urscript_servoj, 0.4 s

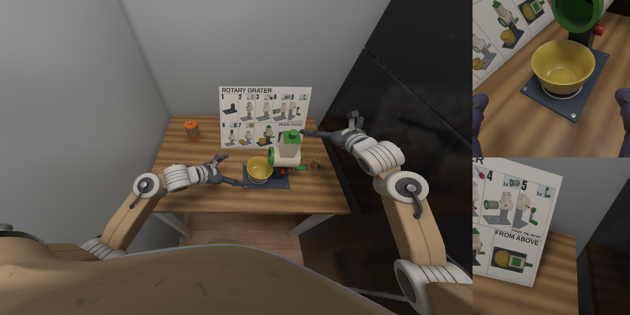R joints 15 21 -11 109 -18 -49 111, 569 -259 259, 91 15 -38, 24 -95 20, 126, tips 0 -101 126, 0 101 129. L joints -1 10 -13 109 -45 -38 111, 404 64 128, 56 -63 -54, -75 -66 -1, 126, tips 0 74 146, 0 -74 147. Torso joints 601. Base. Camera 87 11 660, 57 9 -82, 15 -99 0
servoj([0.2595, 0.3684, -0.1883, 1.9066, -0.3073, -0.8510, 1.9362]) # right
rq_move(0) # right
set_thumb([0.000, -0.101, 0.126]) # right
set_index([0.000, 0.101, 0.129]) # right
servoj([-0.0131, 0.1780, -0.2337, 1.8980, -0.7919, -0.6622, 1.9293]) # left
rq_move(0) # left
set_thumb([0.000, 0.074, 0.146]) # left
set_index([0.000, -0.074, 0.147]) # left
set_torso([0.601])
set_base([0.000, 0.000, 0.0000])

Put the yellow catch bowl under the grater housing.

servoj([0.2597, 0.3679, -0.1890, 1.9069, -0.3054, -0.8524, 1.9351]) # right
set_index([0.000, 0.102, 0.129]) # right
servoj([-0.0155, 0.2516, -0.1709, 1.9683, -0.9059, -0.6256, 2.0577]) # left
set_thumb([0.000, 0.075, 0.146]) # left
set_index([0.000, -0.075, 0.147]) # left
set_base([0.000, 0.000, 0.0006])
